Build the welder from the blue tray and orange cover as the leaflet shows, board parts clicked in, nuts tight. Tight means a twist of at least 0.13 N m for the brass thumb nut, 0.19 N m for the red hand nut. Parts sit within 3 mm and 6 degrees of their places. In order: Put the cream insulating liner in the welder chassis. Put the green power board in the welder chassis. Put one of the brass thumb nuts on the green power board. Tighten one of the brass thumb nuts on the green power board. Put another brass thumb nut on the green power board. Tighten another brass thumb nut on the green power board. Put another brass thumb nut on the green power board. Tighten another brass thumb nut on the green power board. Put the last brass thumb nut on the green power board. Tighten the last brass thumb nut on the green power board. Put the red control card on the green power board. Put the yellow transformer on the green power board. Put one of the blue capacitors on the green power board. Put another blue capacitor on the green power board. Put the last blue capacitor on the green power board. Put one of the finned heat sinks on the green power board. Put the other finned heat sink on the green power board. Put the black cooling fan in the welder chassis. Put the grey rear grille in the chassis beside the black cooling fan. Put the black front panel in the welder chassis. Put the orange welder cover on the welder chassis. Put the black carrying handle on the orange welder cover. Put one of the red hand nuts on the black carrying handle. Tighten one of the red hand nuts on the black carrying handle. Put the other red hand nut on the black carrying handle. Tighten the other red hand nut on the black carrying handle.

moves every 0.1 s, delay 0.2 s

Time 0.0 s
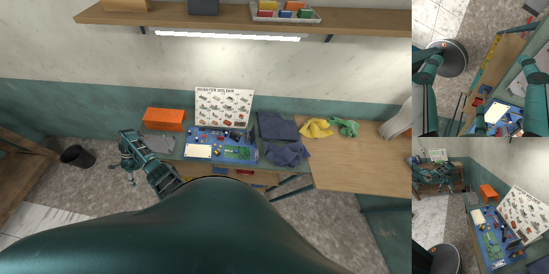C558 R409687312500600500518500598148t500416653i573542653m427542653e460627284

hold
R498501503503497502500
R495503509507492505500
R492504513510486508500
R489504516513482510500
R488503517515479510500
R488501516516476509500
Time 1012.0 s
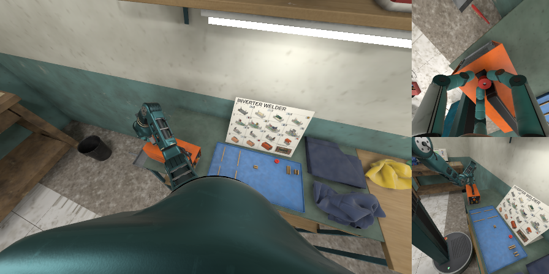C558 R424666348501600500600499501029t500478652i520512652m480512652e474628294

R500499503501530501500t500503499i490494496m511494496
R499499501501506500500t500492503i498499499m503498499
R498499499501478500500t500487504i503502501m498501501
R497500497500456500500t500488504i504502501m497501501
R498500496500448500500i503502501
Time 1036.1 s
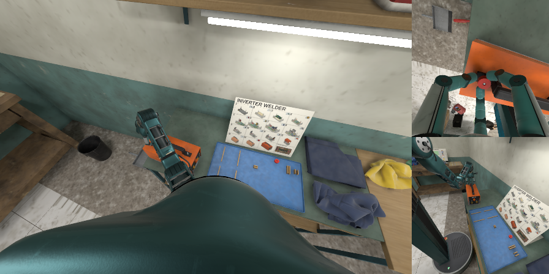C558 R425666349500600500587500451026t500481651i520512652m481511652e474631289

R499500497500469501500t500504499i496498498m504498498
R500500499499494500500t500501500i498499500m502499500
R501500502499522500500t500502499i497498499m504498499
R501499504500544500500t500506498i491495497m509495497
R502500504500553500500t500511495i486492493m515491492
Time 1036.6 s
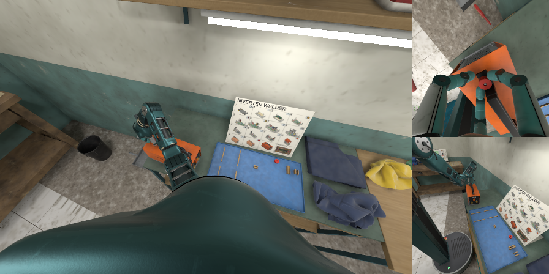C558 R424667347500600500599500514029t500479652i520512652m480512652e473627295

R501499504500550500500t500510496i486492493m515491492
R500499503501530500500t500503499i490494496m511494495
R499499502501505500500t500493503i498499499m503498499
R498499499501477500500t500487504i503502501m498501500
R497499497501456500500i504502501m497502501
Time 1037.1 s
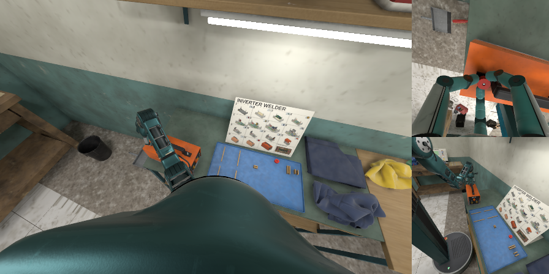C558 R425667350500600499580499440020t500488648i518510651m481511652e473632288

R498500496500448500500i503502501
R500500496499450500500t500501501i501500501m499501501
R500499497500469501500t500503499i496498498m504498498
R500499499500494501500t500501501i498499500m502499500
R501500502499522500500t500501500i496498499m504498499
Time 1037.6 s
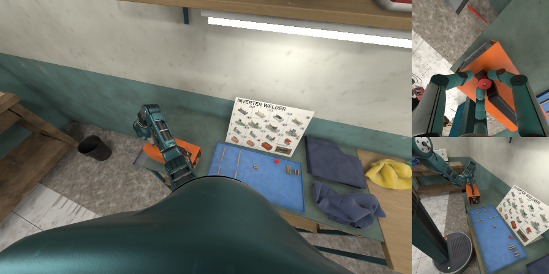C558 R424667348501600500600499507033t500476652i522513653m478513653e473627294

R501500504499544500500t500506498i491495497m509495497
R501500504500553500500t500511495i486492493m515491493
R501500504501550500500t500511495i485491492m516491492
R500499503501530500500t500503498i490494495m511493494
R498499501501505500500t500493503i498499499m503498498
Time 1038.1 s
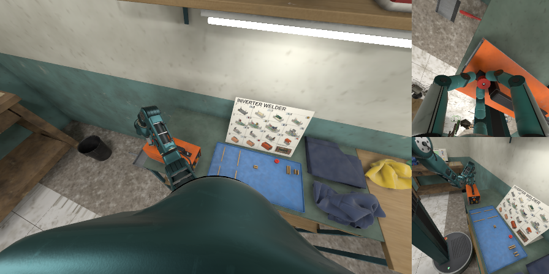C558 R425667349501600499593499462023t500483650i518510652m481511652e474631290

R497499499501478500500t500488504i504502501m498501500
R497500497500456500500t500489504i504502501m497502501
R498500496500447500500
R499500496500450500500
R500499497500469501500
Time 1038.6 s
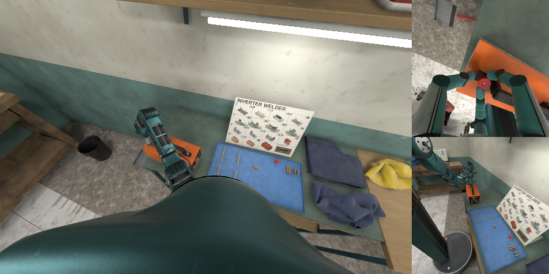C558 R424667349501600500595499469031t500477652i521512652m479512652e474630290

R500499499499489501500
hold
hold
R501500500500501500500t500503500i497499500m503498500
R500500500500506500500t500503499i497498499m504498498
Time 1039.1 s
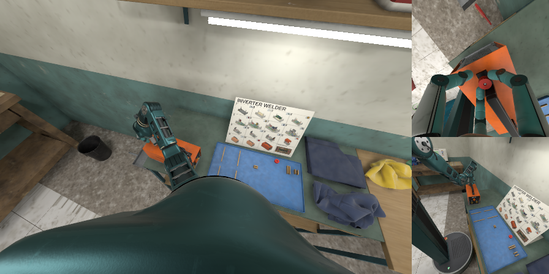C558 R424666348500600500598500517034t500475653i522513653m478513653e473626295

R500500502500524500500t500507497i491495496m509495496
R501500504500543500500t500501499i498499499m502499499
R502500505500552500500t500505499i493496497m508495497
R502499504500550500500t500505498i491495496m511494495
R500499502501530500500t500503499i494496497m508495496
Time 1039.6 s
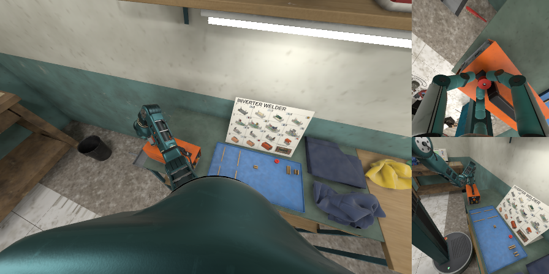C558 R424667348500600499598500482026t500480651i519511652m480511652e474629292

R499500501501505500500t500496501i499500500m502499499
R498500499500477500500t500491503i503502501m498501500
R498500496500456500500i503502501
R499500495500448500500i503502501m498501501
R499500495500450500500t500502500i498499500m502499500
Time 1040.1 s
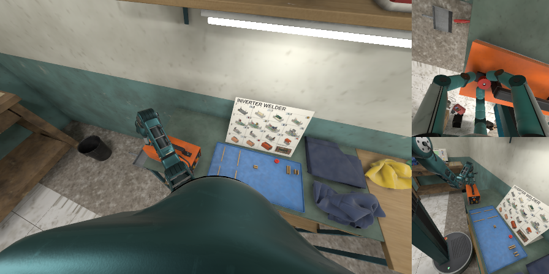C558 R425666349500600500588500452028t500479651i519511652m480512652e474631289

R499499497500469501500t500502499i497498499m502499499
R500499499499494501500t500506498i491495497m508495497
R501500502499522500500t500500501i499499500m501499500
R501500504499543499500t500504499i493496497m507496498
R501500504500552500500t500507497i488493494m513493494
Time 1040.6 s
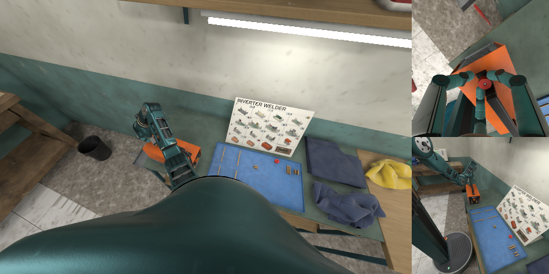C558 R424666347500600500599500514028t500478651i520511652m480511652e473627294

R501500504501550500500t500510495i486492492m516491492
R500499503501530500500t500504498i490494495m511494494
R499499501501505500500t500494502i498499499m504498498
R498499499501478500500t500488504i504502501m498501500
R497499497500457500500t500490504i504502501m498501501
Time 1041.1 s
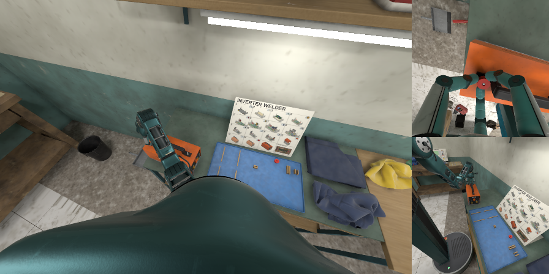C558 R425667350500600499580499440020t500487648i518510651m481511652e473632288

R498500496500448500500t500494502i503502501m497502501
R499500495500449501500t500501501i501500501m501499501
R500500497500469501500t500502499i497498499m503498499
R500499500499494500500t500506498i491495496m509495496
R501500502499522500500t500501500i498499499m502499499
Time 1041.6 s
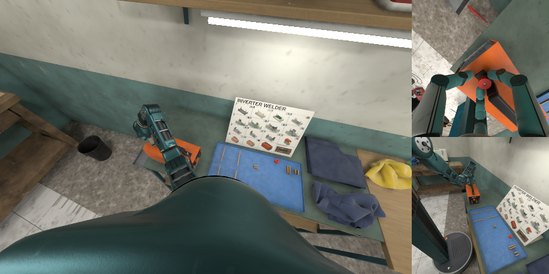C558 R424667348501600500600499498033t500475652i522513653m478512653e473627294

R501500504500544500500t500504499i493496497m507496497
R501499504500553500500t500508497i488493495m513492494
R501499504500550500500t500510496i486492493m516491492
R500499503501530500500t500504498i490494495m511493494
R499499501501505500500t500494502i498499499m504498498
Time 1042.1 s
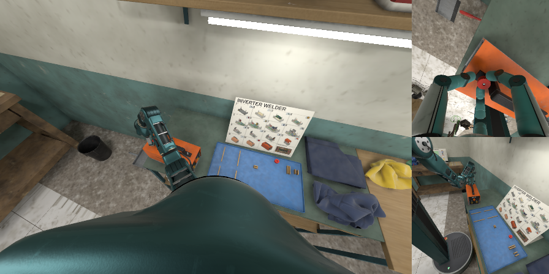C558 R425667349501600499593499462024t500482650i518511651m481511652e474630290

R498499499501478500500t500488504i503502501m498501500
R497499497501456500500t500489504i504502501m497502501
R498500496500448500500i503502501
R500500495500450500500t500501500i501500500m499500500
R500500497500469501500t500504499i496497499m504498499
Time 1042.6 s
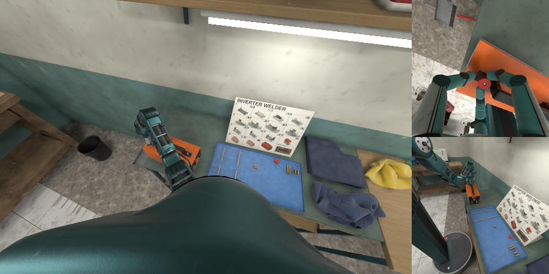C558 R424667349501600500595500469030t500477652i521512652m479512652e474630290

R500500499499494501500t500508497i489494496m510494496
R501500502499522500500t500499500i499500500m501500500
R501500504499544499500t500503499i495497498m505497498
R501499504500553500500t500506498i490494495m511493495
R501499504501549500500t500510496i487492493m515492493
